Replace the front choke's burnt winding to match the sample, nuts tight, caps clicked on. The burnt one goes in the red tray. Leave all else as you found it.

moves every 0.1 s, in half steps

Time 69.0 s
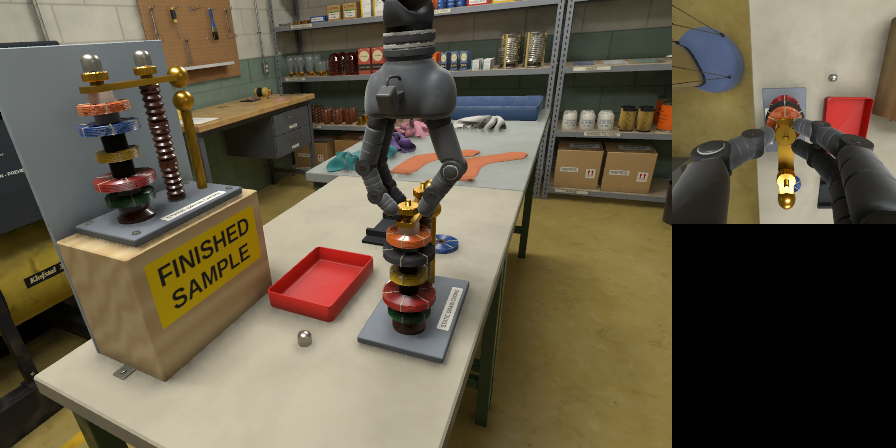C524 R524555381500600500413500550022t500476677i515521679m485521679e615435430

R502498498500484500500t500504498i500498499m500496498
R504496498500472500500t500510497i500495498m500491497
R504496498500450500500t500513496i500493497m500490497
R502496498500430500500t500511497i500492497
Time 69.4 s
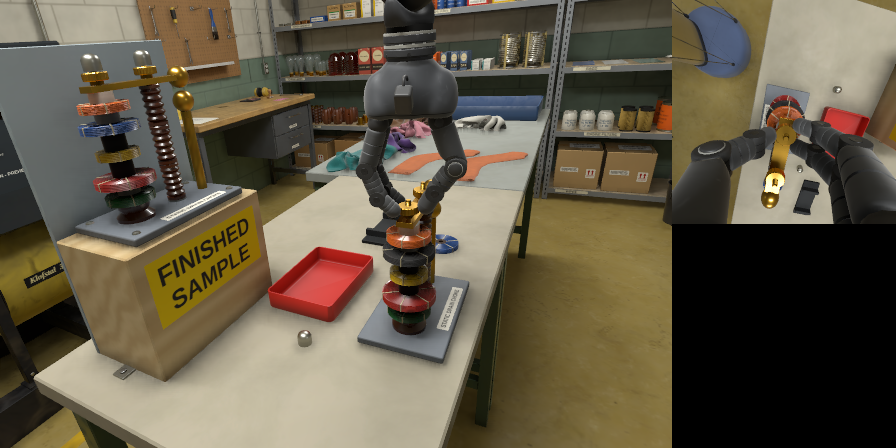C524 R524555381500600500403500523018t500479676i515521678m485519678e616434430

R502496498500414500500t500510496i500491496
R502496498500408500500t500512496i500489496m500491497
R502496498500404500500t500514495i500489496m500489496
R502496498502404500500
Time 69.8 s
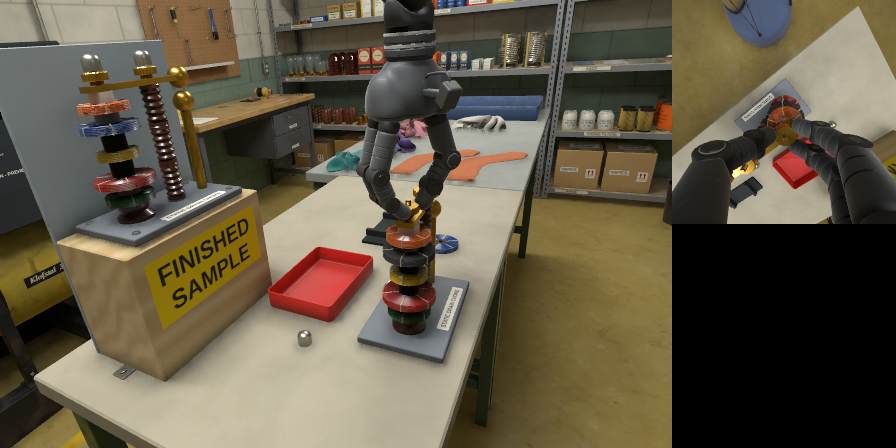C524 R524555382500600500411500455017t500479676i515519678m485519678e616432429

R500496498502404500500
R500496496500404498500
R500496496500404498500
R502496496500404500500
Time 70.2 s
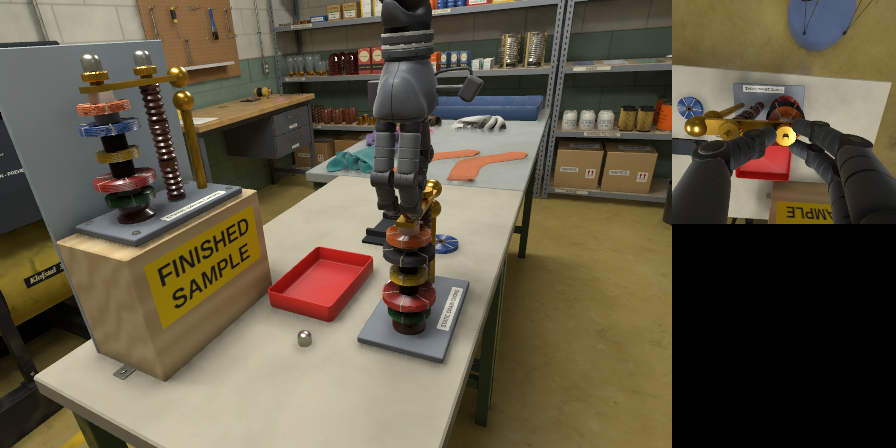C524 R524555382500600500463500407017t500479676i515519677m485518678e615429427

R502496496500404500500
R502496496500404500500
R502496496500404500500
R502496496500404500500
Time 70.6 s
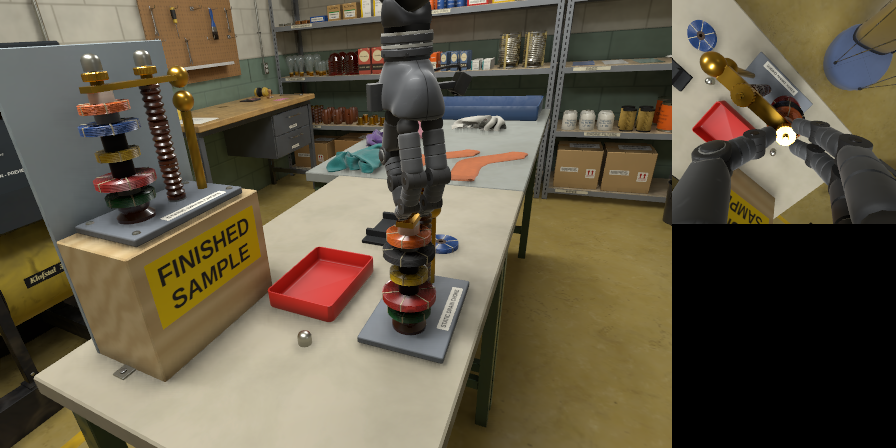C524 R523555382500600500534500406017t500479676i515519677m485518678e615426425

R502496496500406498500
R502496496500404498500
R502496496500404500500
R504496496500404500500
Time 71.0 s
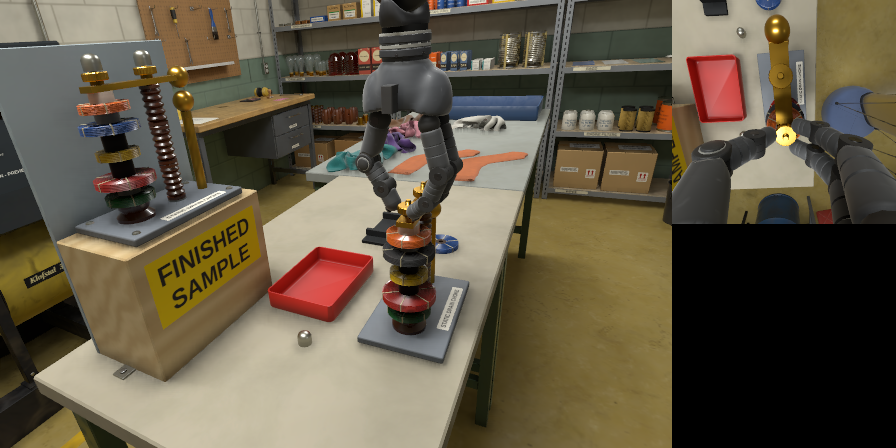C524 R523555382500600500588500452017t500479676i515519677m485518678e614423423

R504496496500404500500
R504496496500406500500
R504496496500406500500
R504496496500404500500
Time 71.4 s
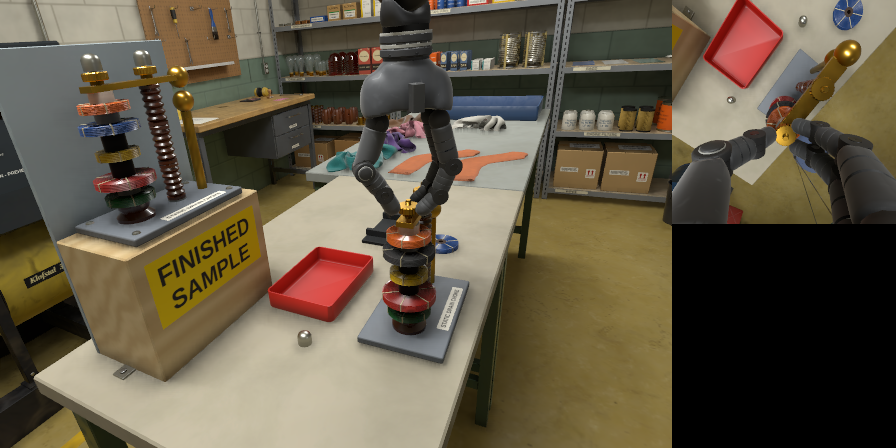C524 R523555381500600500597500522017t500479676i515519677m485518678e614420420

R504496496500404500500
R504496496500404498500
R504496496500404498500
R504496496500406500500
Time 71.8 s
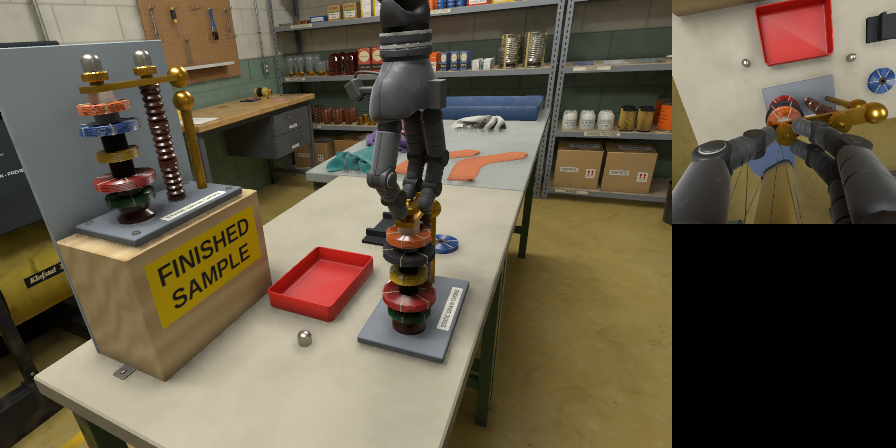C524 R523555381500600500558500581017t500479676i515519677m485518678e613416418

R504494498500406500500
R504494498500404500500
R504494498500404500500
R504492498500404500500
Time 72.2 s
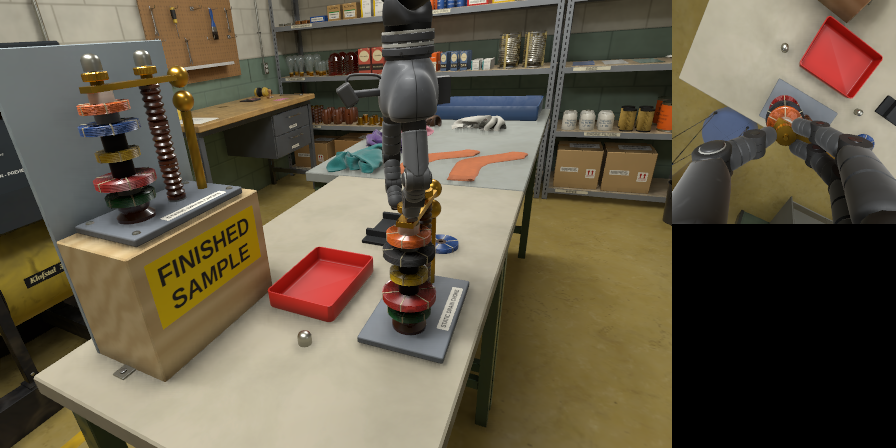C524 R524555381500600500490500599017t500479676i515519677m485518678e614413415

R504492498500410500500
R502494498500420500500
R502496498502440500500
R502496498502470500500
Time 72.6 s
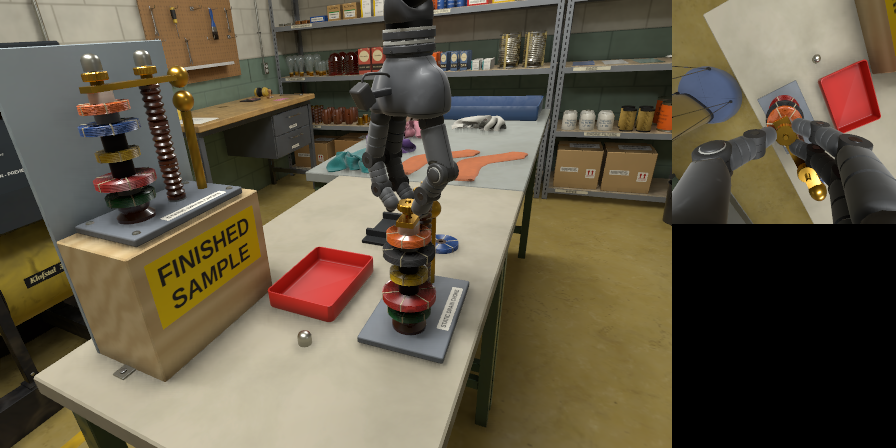C524 R524554381500600501441499581017t500479676i515519677m485518678e613410413

R502496498
hold
hold
R502488498
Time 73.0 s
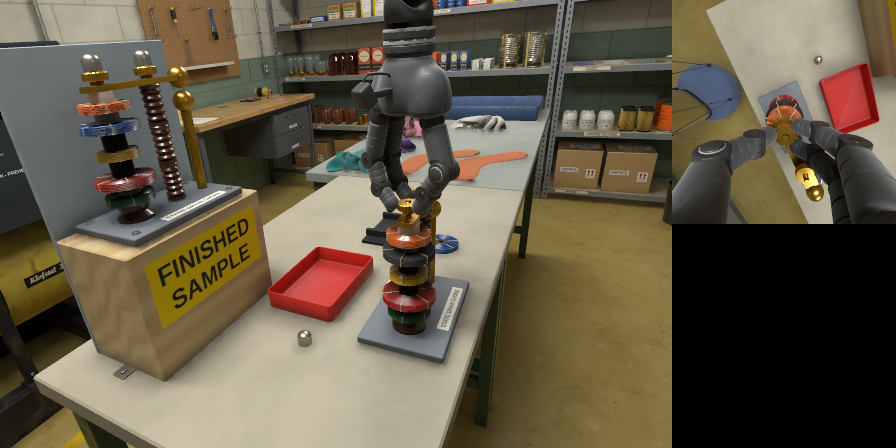C524 R524554381500600500440500580017t500479676i515519677m485518678e613410412

R502478496
R502464496
R502456496500502500500
R499460492500514500500
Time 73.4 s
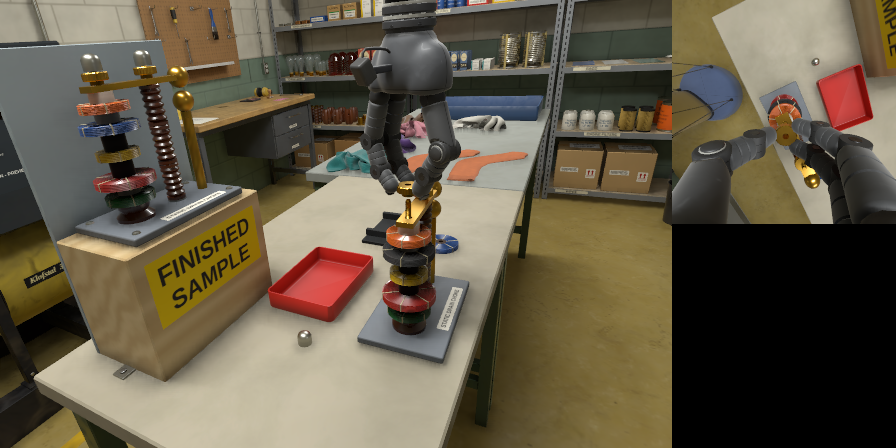C524 R524548381500600500441500581017t500479676i515519677m485518678e617408411

R495472488500528500500
R489486479500552500500
R484494471500572500500e477518514
R482502467500584500500e471560550
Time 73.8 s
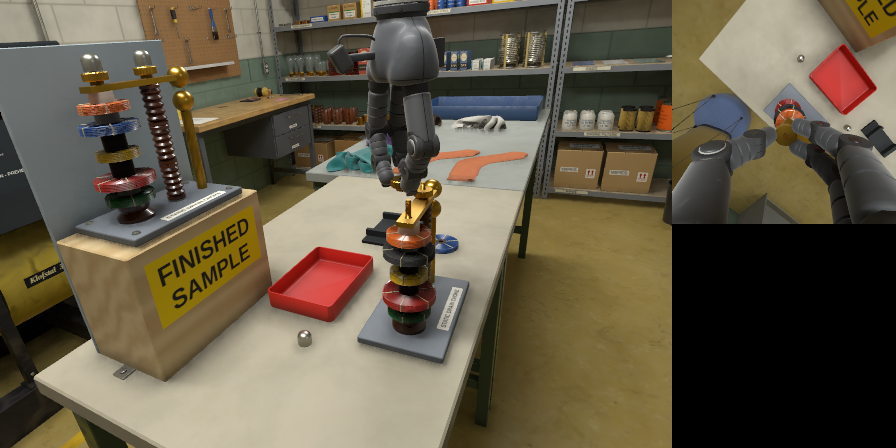C524 R521545376500600501482499598017t500479676i515519677m485518678e615408410

R482506465500588500500e467594574
R484510467500588502500e463572552
R484514467500586502500e462544527
R484514463500584500500e459530513
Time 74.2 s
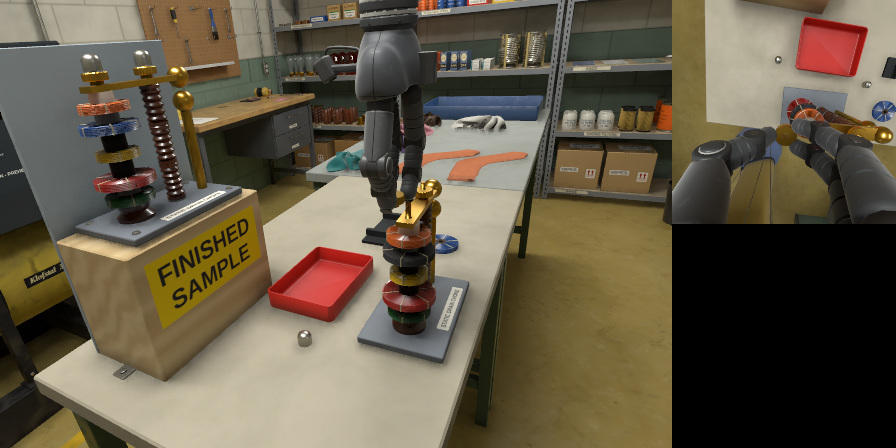C524 R517548370500600500546500589017t500479676i515519677m485518678e607421420

R484518463500584500500e458524507
R482524465500586502500
R482530467500588502500
R482532469500586502500
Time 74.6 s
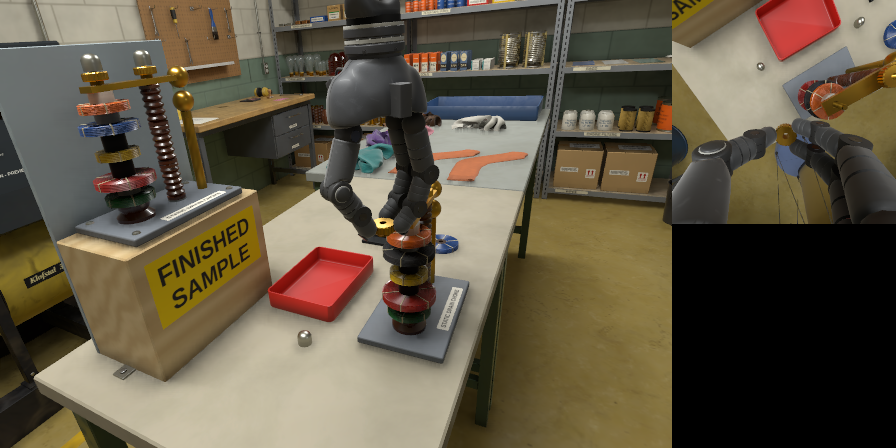C524 R512554362500600501591499542017t500479676i515519677m485518678e596424419

R484536469500584502500
R484542467498580502500
R484550467498580502500e450534503
R484556471500578502500e446536503
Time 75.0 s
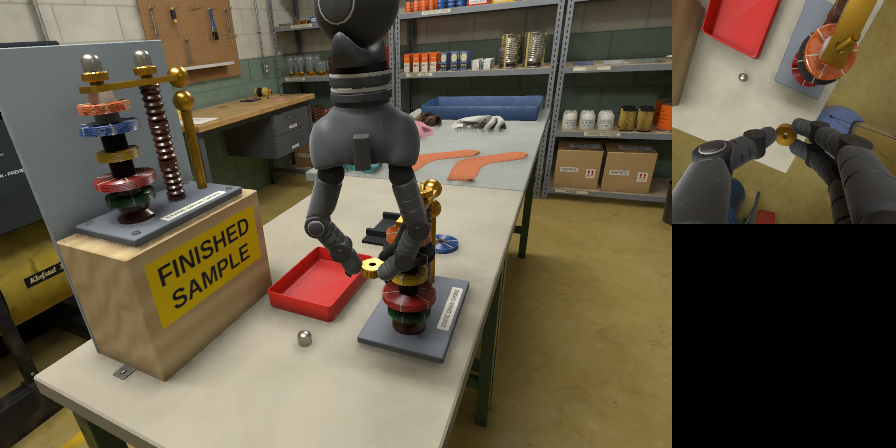C524 R508565356501600500599500483017t500479676i515519677m485518678e585427417

R486562473500572502500e444536500
R488570475500566502500e444540500
R488578477500558502500e444546502
R491584483500548502500
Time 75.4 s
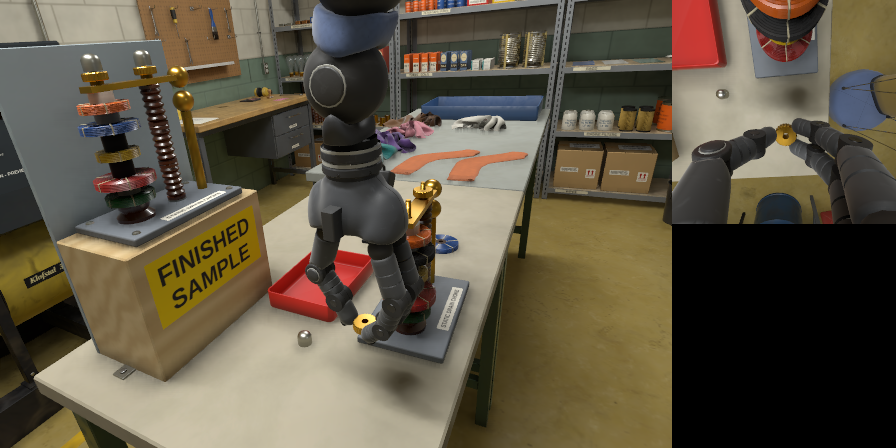C524 R505581351501600501580500440017t500479676i515519677m485518678e571434416

R493590486500538502500
R497588490500524502500
R499580492498512502500
R502560496498506502500m500491497
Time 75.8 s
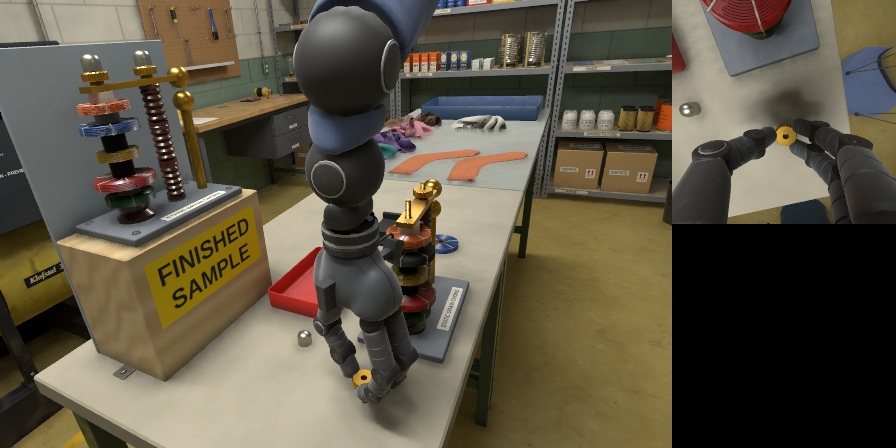C524 R504601349501600500569499427017t500479676i515519677m485518678e558444414

R502536500
R504520500
R502512498
R502504498
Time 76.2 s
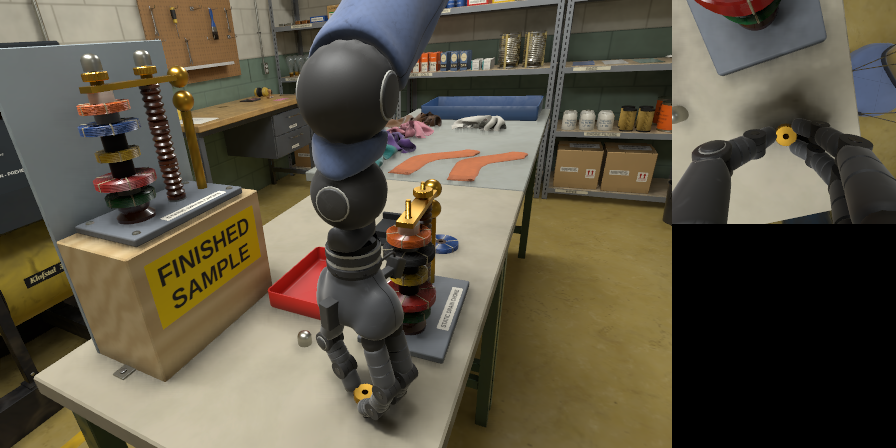C524 R504605349500600500568500427017t500479676i515519677m485518678e556448414

R502500498
hold
hold
Rt500508497i500494498m500494498
R502496498t500501500i500499500m500499500
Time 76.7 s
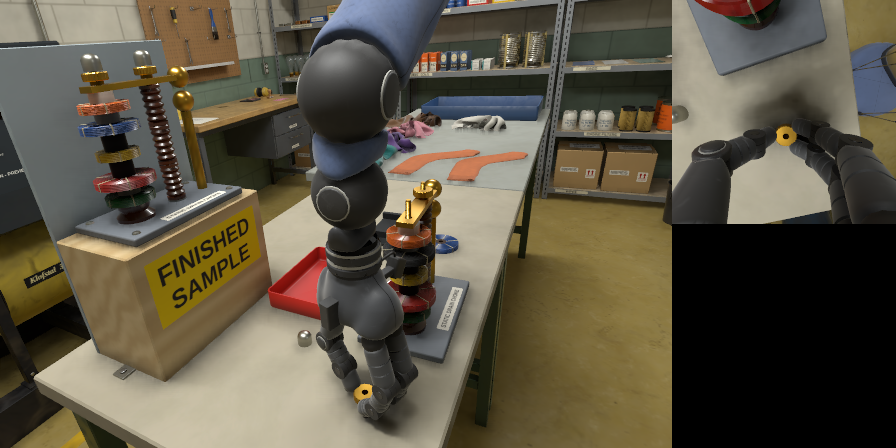C524 R504605349500600500568500427017t500479676i515519677m485518678e556448414

Rt500499500i500501500m500501500
R502494498t500498500i500502500m500502500
R502484498t500497500i500503500m500503500e508502507
R502468498t500494500i500506500m500507500e517494509
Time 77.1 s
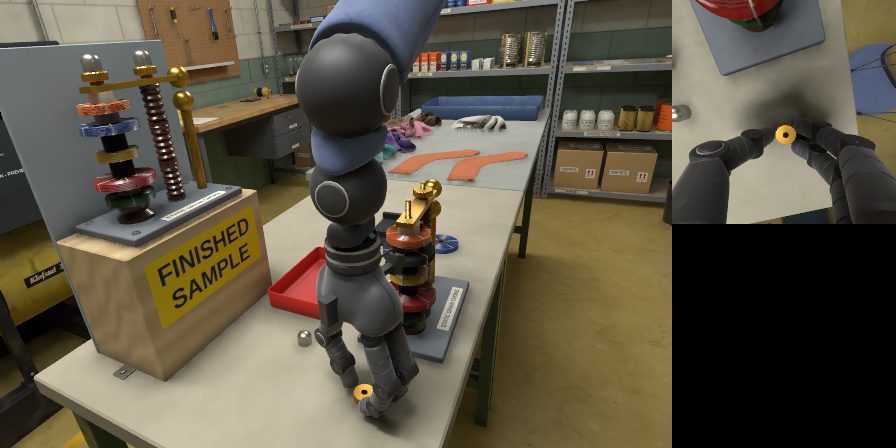C524 R504603349500600500568500427024t500476677i515522678m485522678e557448415

R504442498t500493500i500507500m500508500e531476508
R504418498502504500500t500495500e540462505
R504400502502510500500
R506392506500516500500
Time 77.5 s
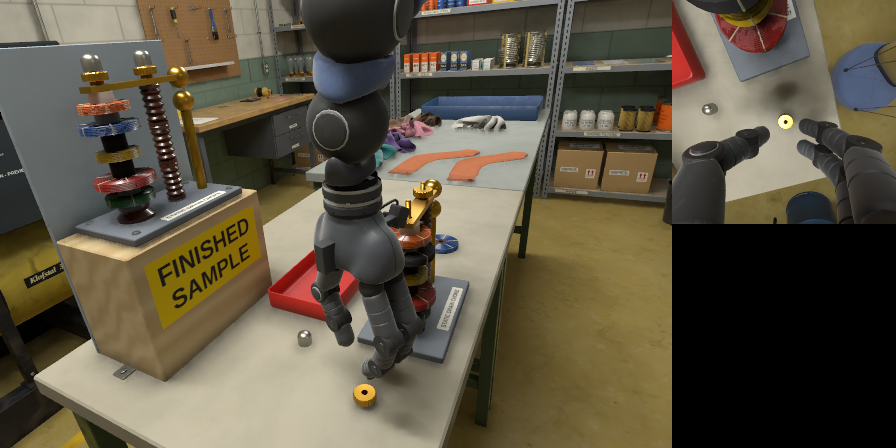C524 R505585350499600500565500424036t500470677i515528678m485529678e566440416

R509392511500524500500
R513398517500534498500
R516404523500544498500
R518412527502552498500e561486520
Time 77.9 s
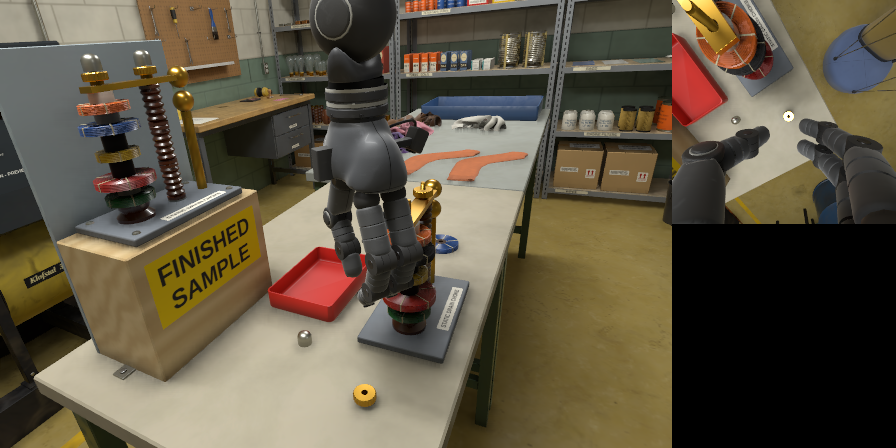C524 R507564355499600500541500409036t500470677i515529678m485529678e581431419

R522420533502560498500
R524428537500566500500
R527440538500572500500
R527448542502578498500
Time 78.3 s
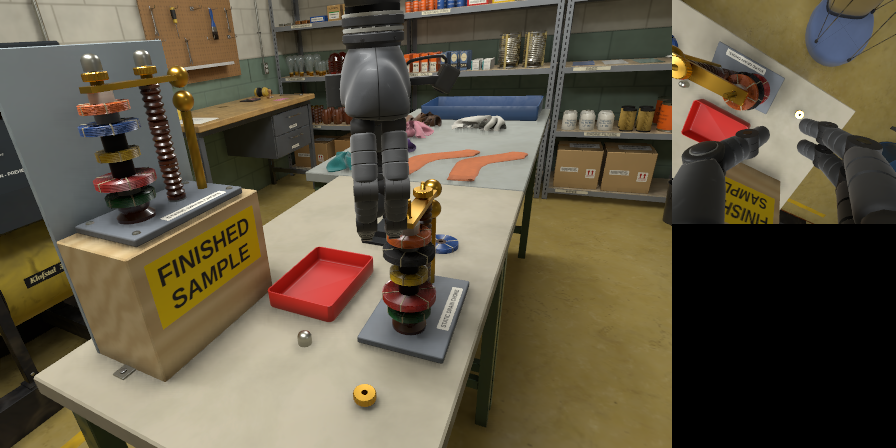C524 R512549363499600499491499400036t500470677i515529678m485529678e597431425

R527456544502580498500
R527464542502582498500e550528531
R529472546502584498500
R531480548500584498500
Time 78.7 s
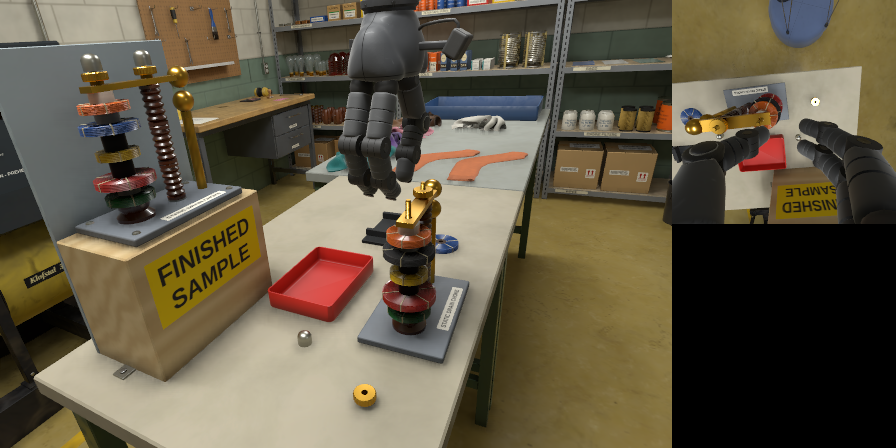C524 R518542374499600500434499424036t500470677i515529678m485529678e608436430

R531484546500586500500
R531488546502586500500
R531494546502584498500
R529500546502584498500e537536520
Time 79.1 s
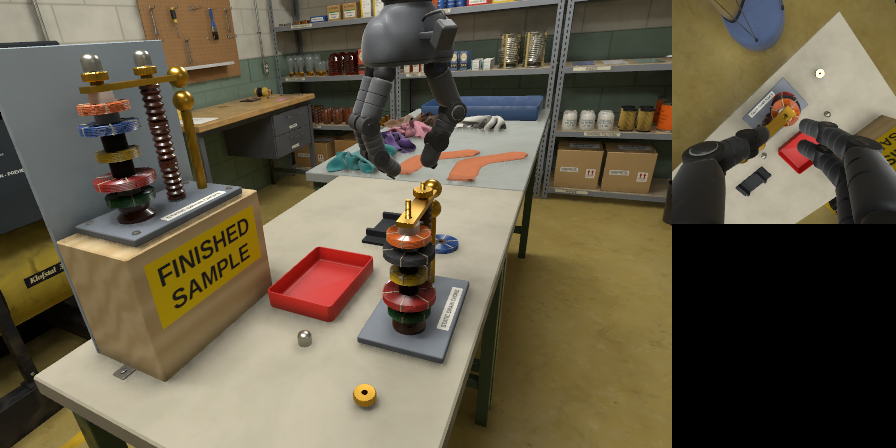C524 R525541385499600499402499479036t500470677i515529678m485529678e619444436

R529506546502586498500e541524513
R529510546502586500500e545512507
R529514542502578500500e546490497
R524516537502566500500e539464483
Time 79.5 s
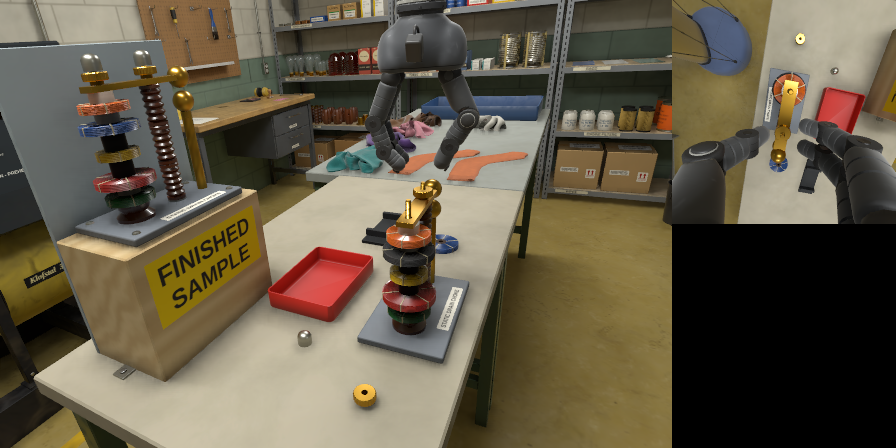C524 R530544395500600499408500539036t500470677i515529678m485529678e629446437

R518516525502548500500e527468484
R511512511502526500500e514486493
R506508504502510500500e506500500
hold
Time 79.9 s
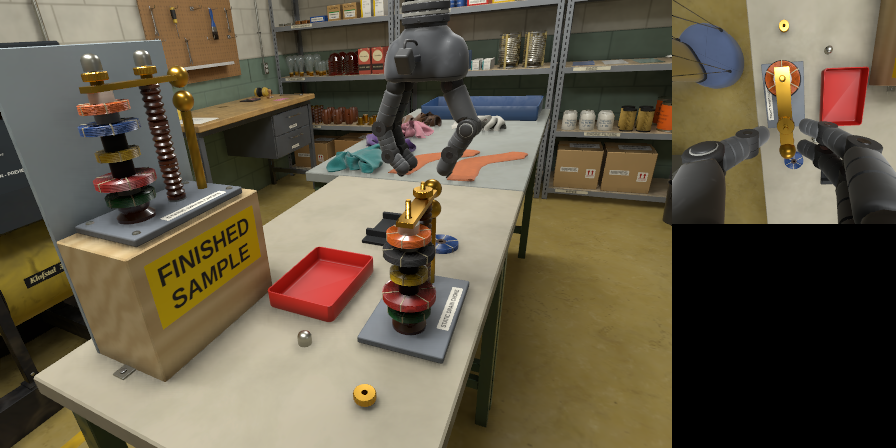C524 R532547398500600500417500555036t500470677i515529678m485529678e632441434

hold
hold
hold
hold
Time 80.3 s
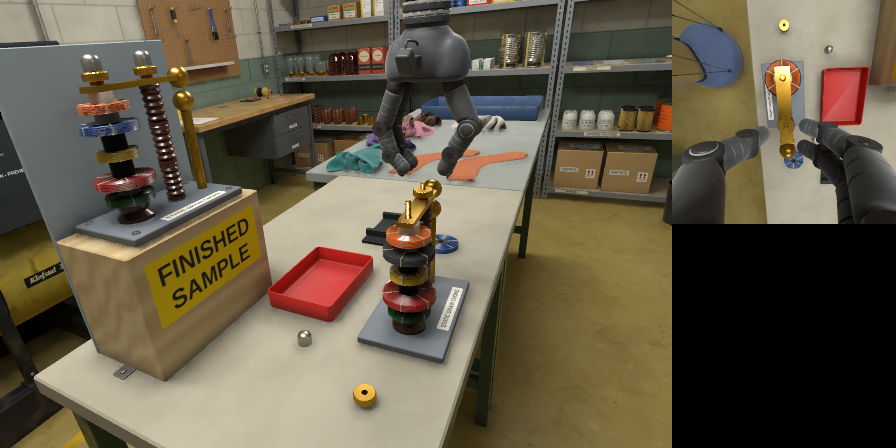C524 R532547398500600500416500555036t500470677i515529678m485529678e632441434

R500502498500506500500e502498500
R500510498500512500500e500492496
R500516496500518500500e499482492
R502520498500522500500e499476488
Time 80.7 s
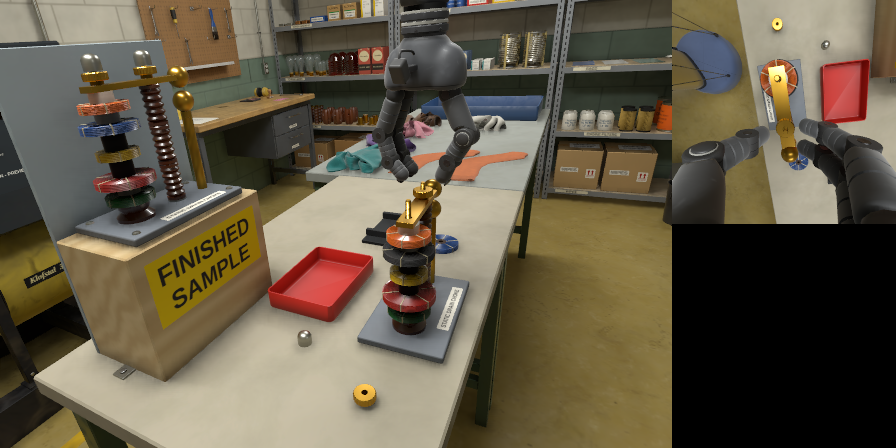C524 R532550398501600500422500563036t500470677i515529678m485529678e631437433

R502522498500516502500e497480490
R502522498e498492496
R502516498e498504502
R502512498
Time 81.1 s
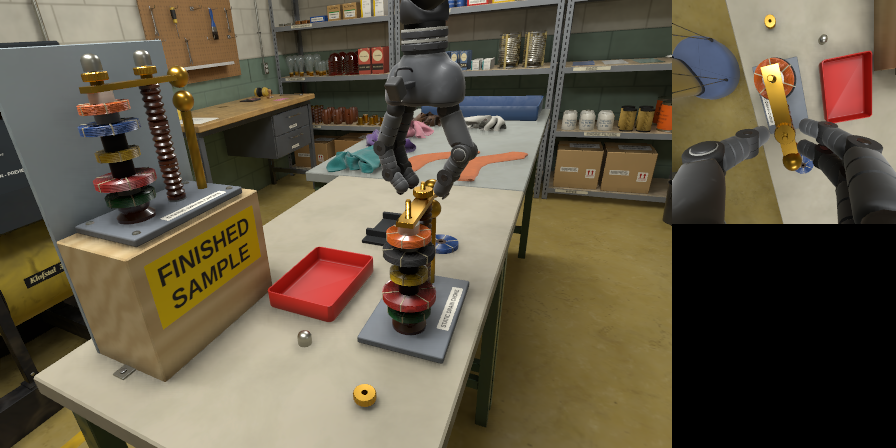C524 R532555398500600500426500567036t500470677i515529678m485529678e630433431

hold
hold
hold
hold
Rt500505500i500496500m500495500
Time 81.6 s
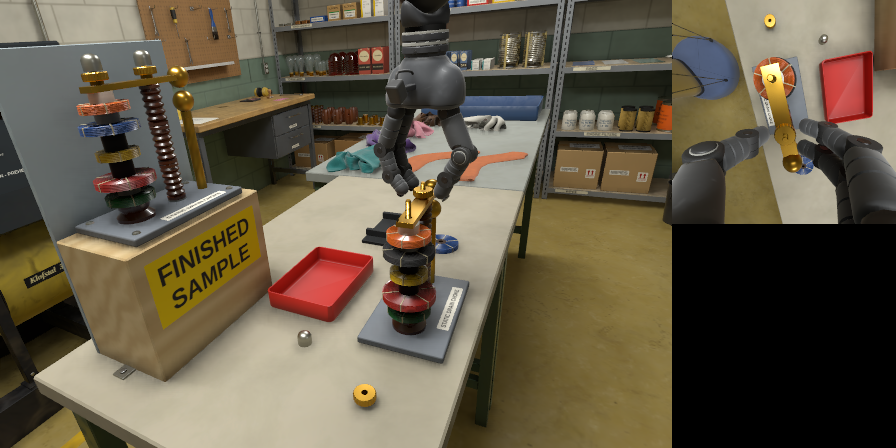C524 R532555398500600500426500567036t500470677i515529678m485529678e630434431

R502498498500498500500m500494500
Rt500505500i500496500
R502498498500498500500t500505500i500496500m500494500
R502496496500496500500t500505500i500496500m500494500
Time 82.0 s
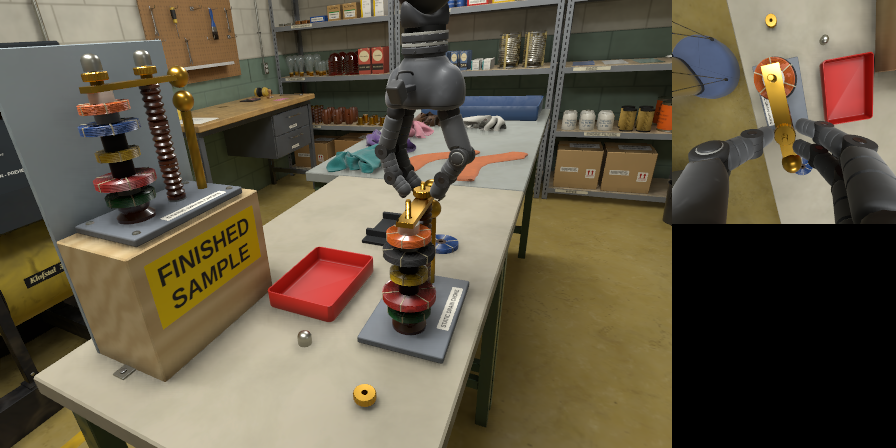C524 R532556398500600500425500566024t500476677i515523678m485522678e630434431

R502496496500494500500t500505500i500496500m500494500
R502496498500486500500t500500499i500496500m500499499
R502498498500474500500t500499499i500496500
R502498498500452500500i500496500
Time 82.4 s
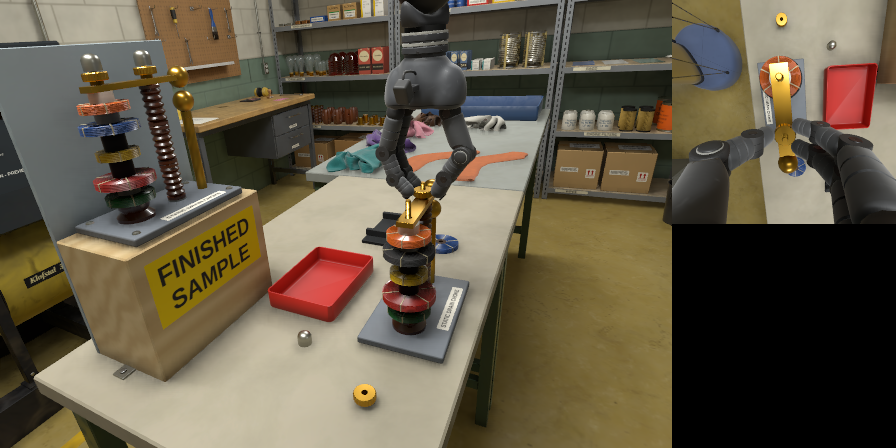C524 R532556398500600500415500553022t500476677i515519678m485521678e630434431

R502496498500430500500i500499500
R504496498500416500500t500506498i500497499m500496499
R504496500500408500500t500512496i500493497m500492498e499486490
R502496500500406500500t500515495i500490496m500489497
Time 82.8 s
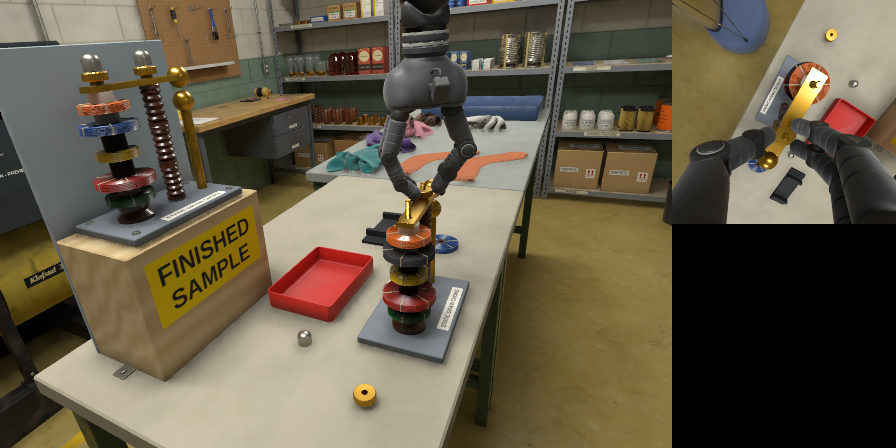C524 R532556398500600500400500491017t500479676i515518678m485519677e630431429

R500496498500402500500i500490496
R500496498500404500500i500490497m500490497
R500496498500404500500
R500496498500404500500i500491497e497484490
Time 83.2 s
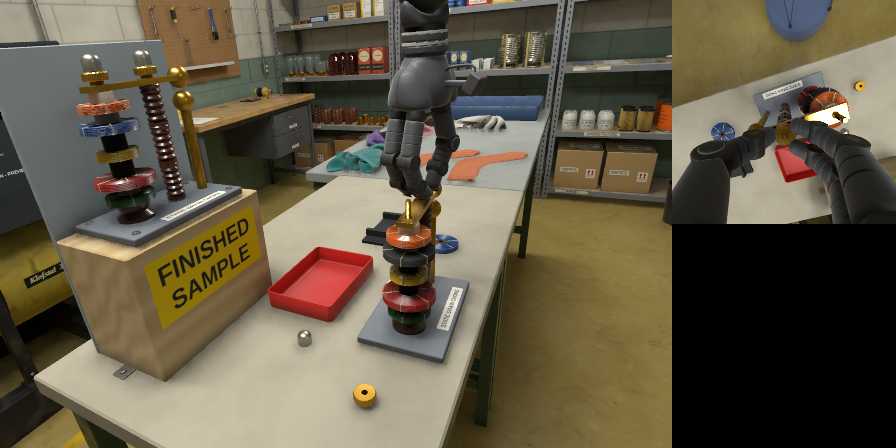C524 R532555399500600500432500427016t500479676i515517677m485517678e629427427

R500498498500404500500
R500498498500404500500
R500496498500404500500
R500498498500404500500e497484488
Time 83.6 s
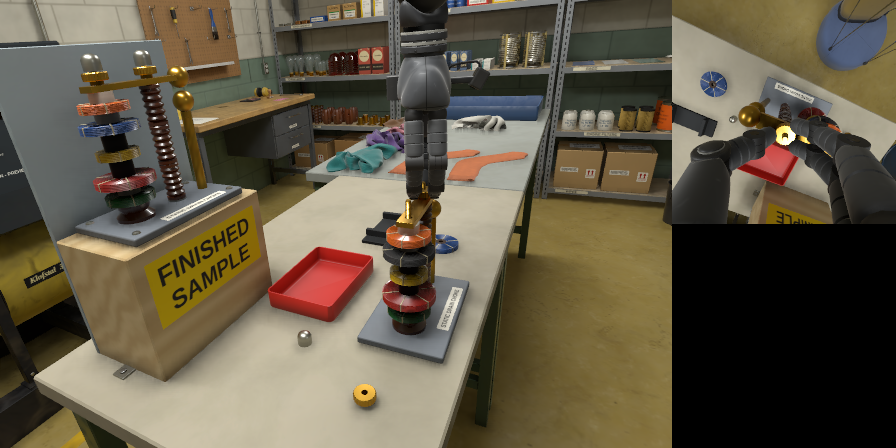C524 R532555399500600500497500400016t500479676i515517677m485517678e628423424

R500498498500404500500
R500496498500406500500
R500498498500404500500
R500498496500404500500
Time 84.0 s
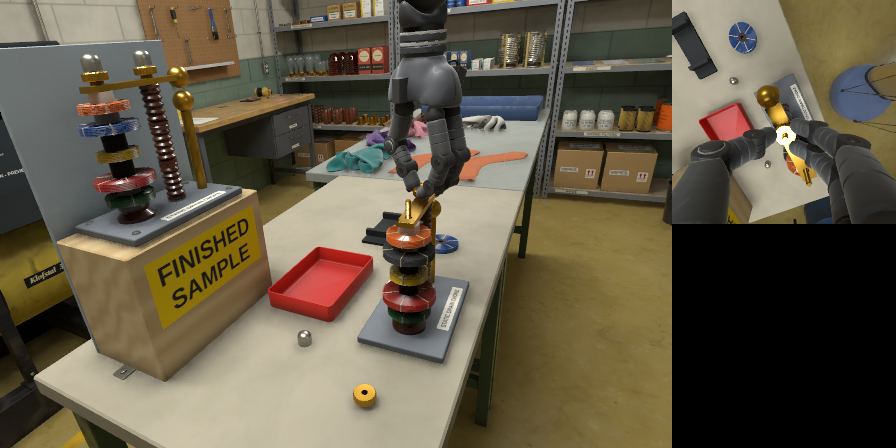C524 R531555399500600500564500423016t500479676i515517677m485518678e627418420

R500496496500404500500e493482488
R500496496498402500500
R500498496500402500500
R500498496500406500500
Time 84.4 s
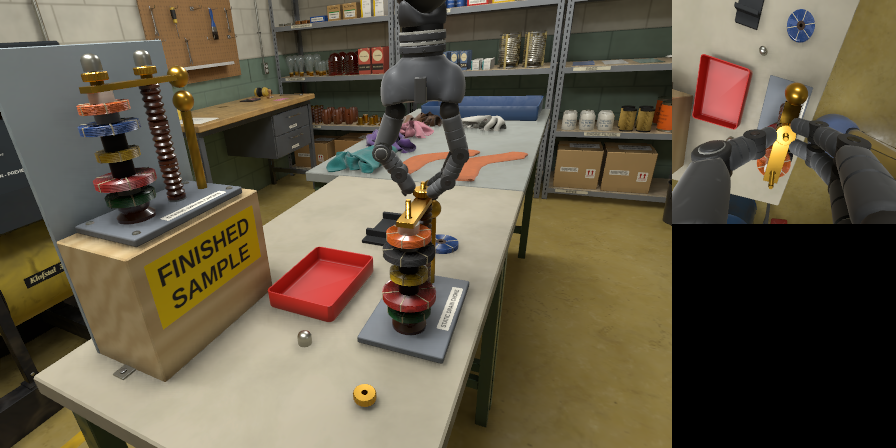C524 R531555399500600500599500486016t500480676i515518678m485518678e625414417

R502496496500406500500i500490496m500489496e493484484
R502496496500404500500
R502496496500404500500
R502498496500404500500
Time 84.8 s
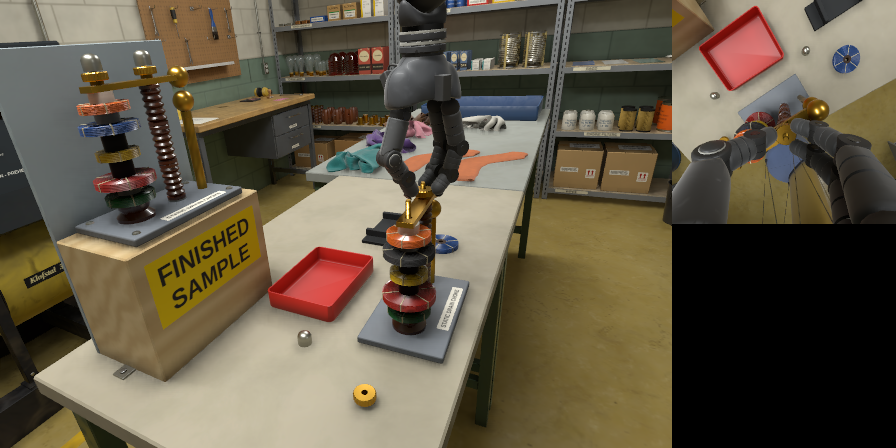C524 R531555398500600500584500555015t500480676i515518677m485518678e624409413

R502498496500404500500
R502496496500406500500e491484485
R502496498500404500500
R502498498500404500500
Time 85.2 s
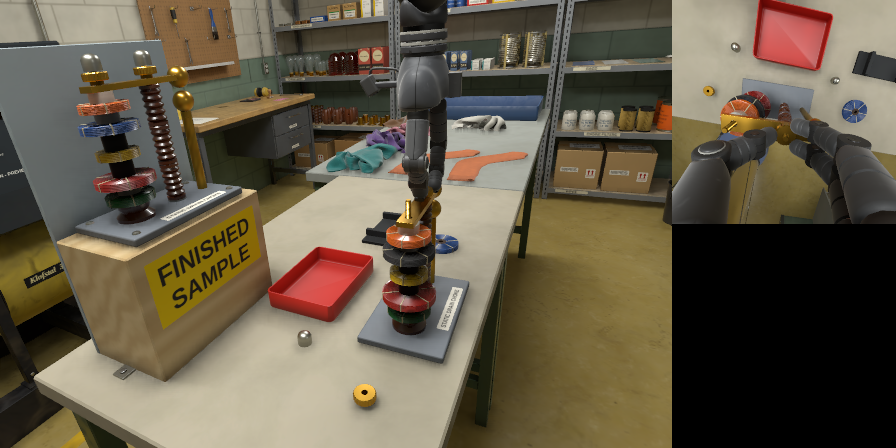C524 R531555398500600500526500596015t500480676i515517677m485518678e622405409

R504496498500406500500
R502496498500408500500
R502498498500418500500e505518518
R502496498500438500500e510526525
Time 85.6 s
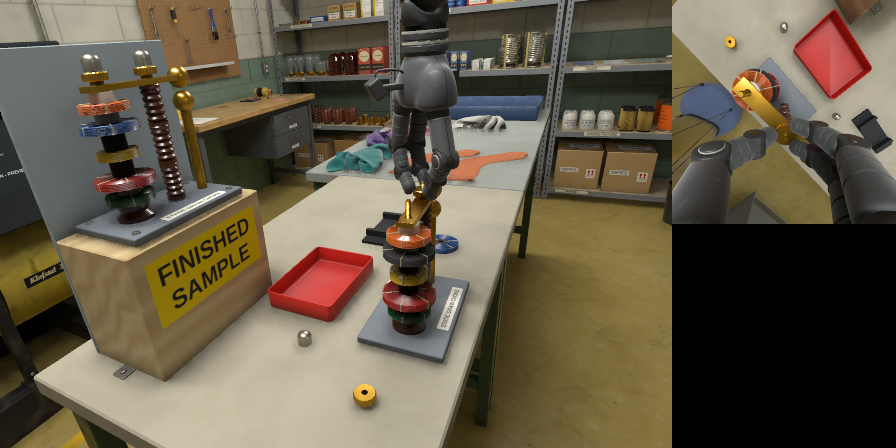C524 R532555398500600500469500595015t500480676i515517677m485518678e622404408

R502498500500466500500
hold
hold
R502498498500504500500t500511496i500492497m500490496
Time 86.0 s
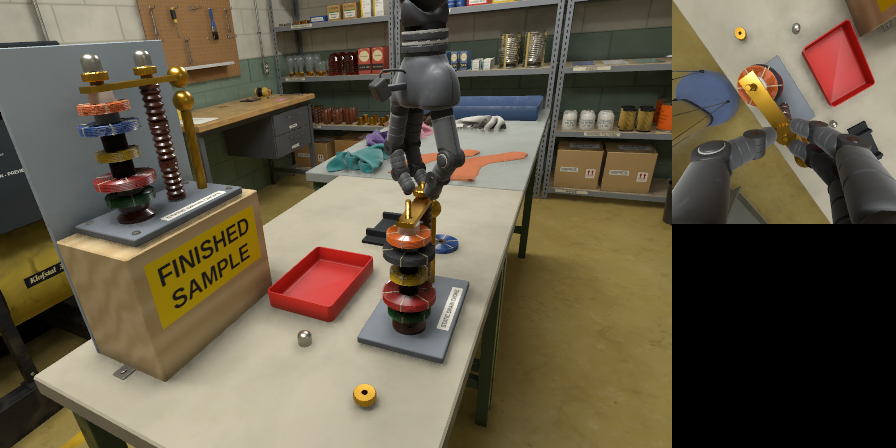C524 R532555398500600500455500589015t500479676i515517677m485518678e623405409

R502500498500506500500t500505498i500496499m500496498
R502500498500510500500t500499500i500501500m500501500
R502498498500518500500t500498500i500502500m500502500
R502498496500540500500t500497500i500503500m500503500
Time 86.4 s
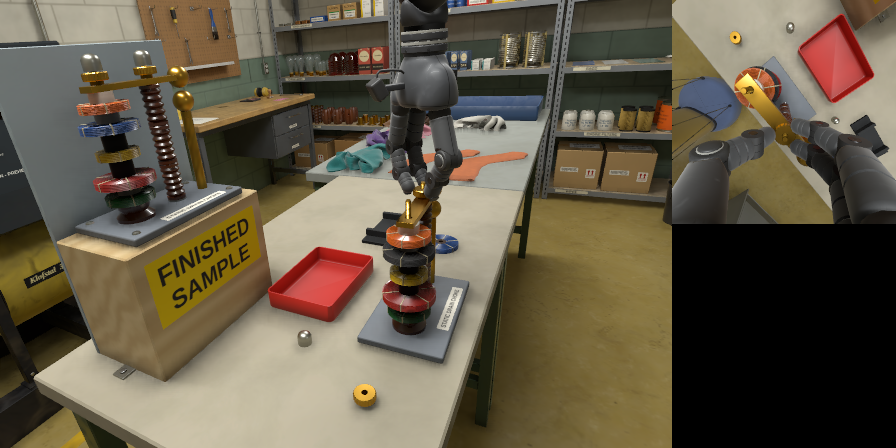C524 R532555398500600500465500594020t500477676i515518677m485520678e623406410

R502500496502562500500t500497500i500504500m500504500
R502500498502580502500t500497500i500504500
R502498498500594502500
R502496498500598502500t500501500i500503500m500502500
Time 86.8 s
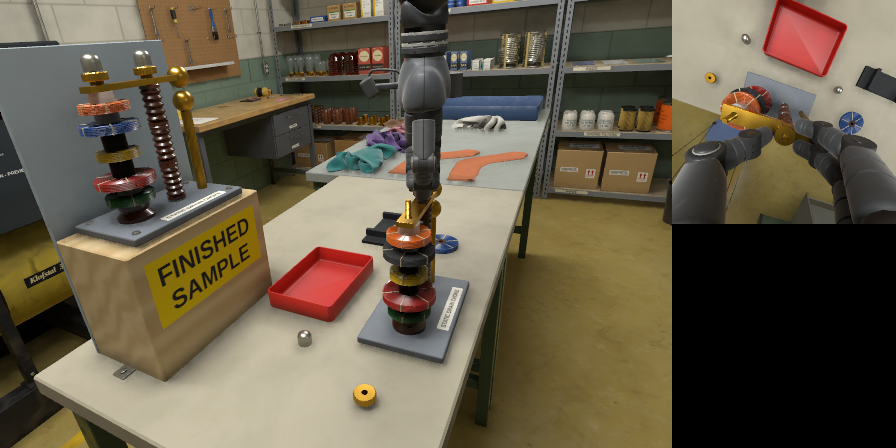C524 R531556398500600500527500596026t500474676i515522677m485523678e625410413

R500496498500598500500t500500501m500502500e499520516
R500496496500598500500m500502500
R500496496500596500500t500499500i500502500
R502498498500596500500t500499500i500501501m500501500
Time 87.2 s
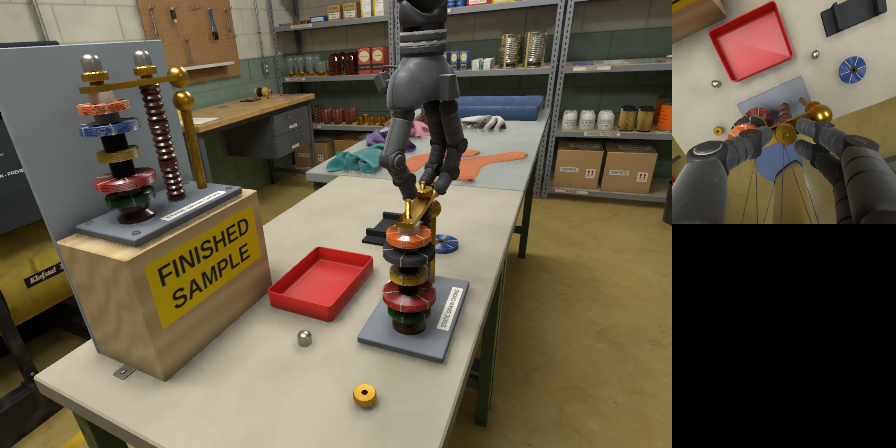C524 R531555398500600500585500553029t500474677i515525677m485525678e626414417

R502498500500596500500
R502498500502598500500
R500496498502596500500e499518516
R502496498500596500500
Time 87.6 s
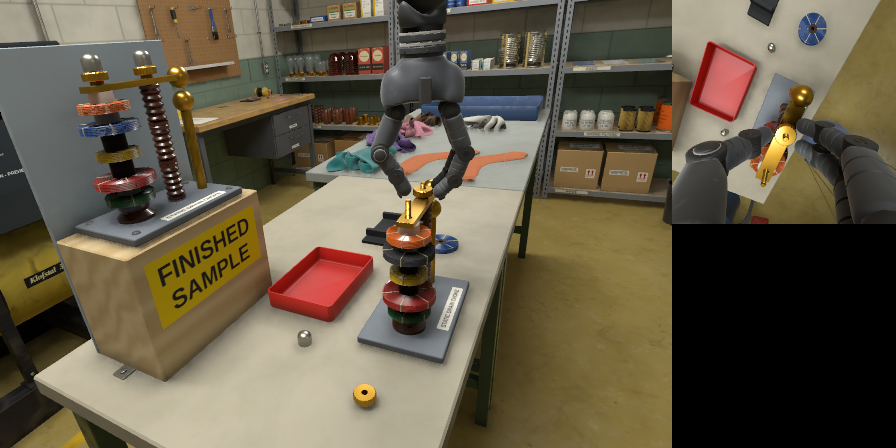C524 R531556398500600500600500491029t500473677i515525678m485525678e627418420

R502498498500598500500
R504498498502600500500
R502496498502596500500e503520514
R502496498500598502500
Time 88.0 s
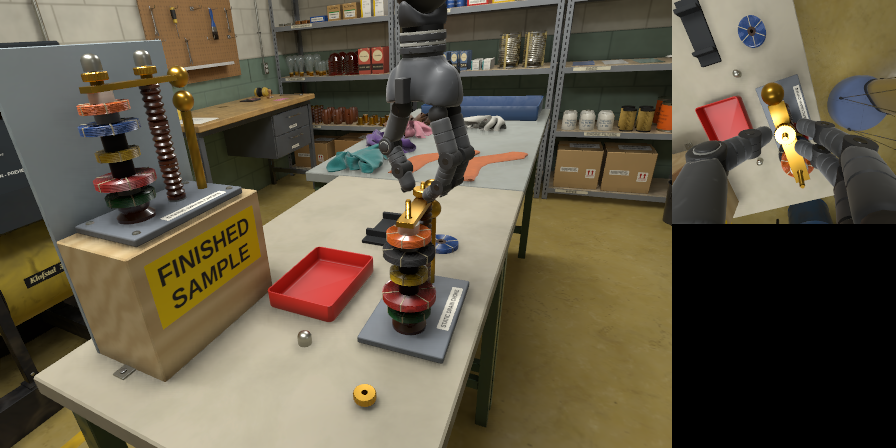C524 R531555399500600500567500426029t500473677i515525678m485525678e628422424

R504498498500598502500
R504498500500598500500e501520514
R504498498500594500500
R502498496500594500500
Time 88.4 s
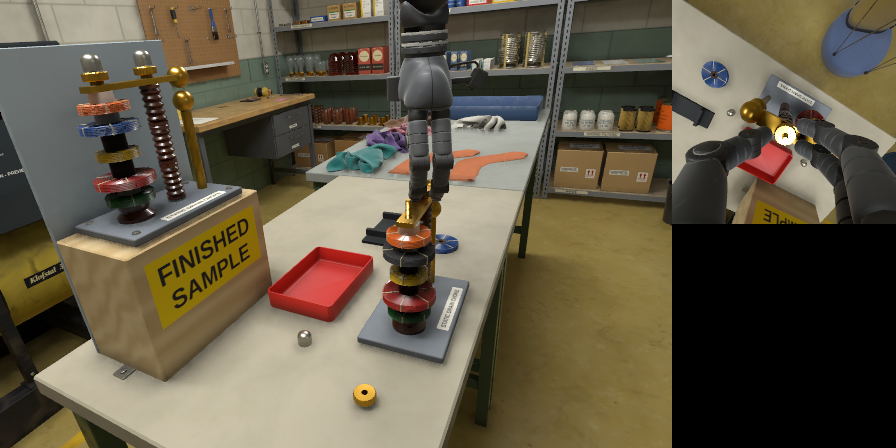C524 R531556399499600500491500400029t500473677i515525678m485525678e629427426

R504498496500594500500
R504496498500594500500
R504496496500592500500
R504496496500592500500
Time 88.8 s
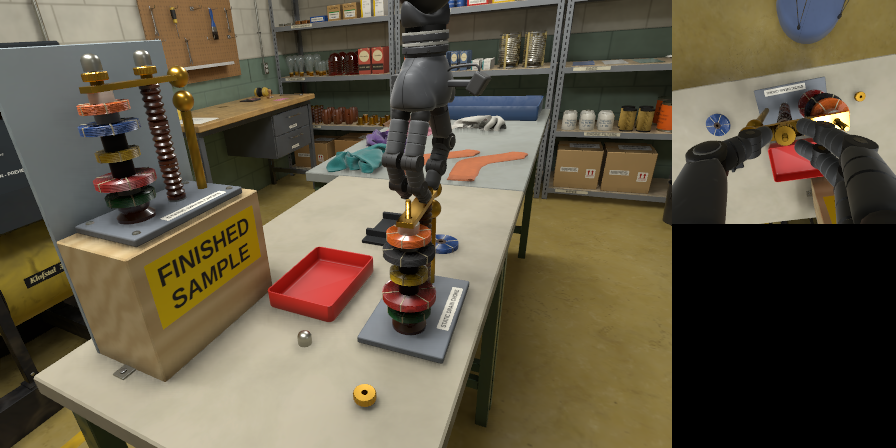C524 R532556399500600500429500430029t500473677i515525678m485525678e630431429

R502496496502594500500e499516510
R502498496502594500500
R502498496500592500500
R502498496500592500500
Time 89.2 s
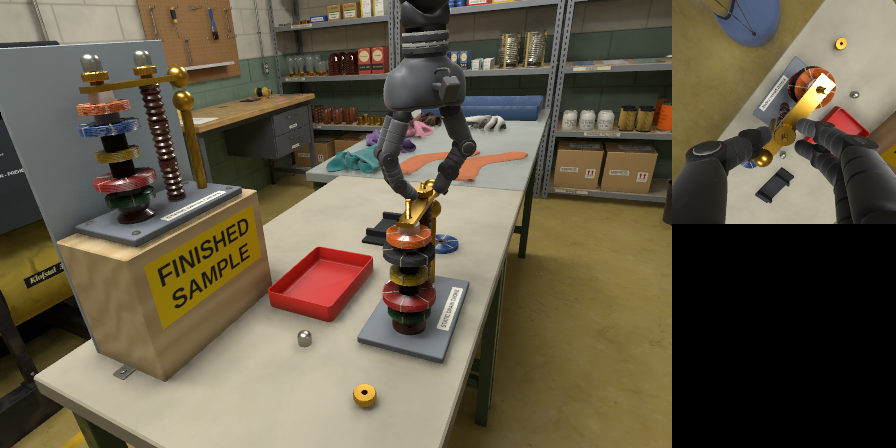C524 R532556398500600500400500493029t500473677i515525678m485525678e630435431

R502496496500592500500e503518510
R502496496500592502500
R502496496500582502500e502512506
R502498496500568500500e495476488
